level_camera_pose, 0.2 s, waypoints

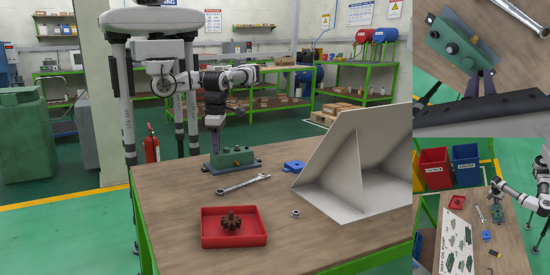R 25 337 903, 0 100 0, -24 0 -97, 12. Base. Camera 414, -1 31 95, 100 3 0
R506584476500600500476500403012 B500500500

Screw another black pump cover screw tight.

R506584476500600500430500428000
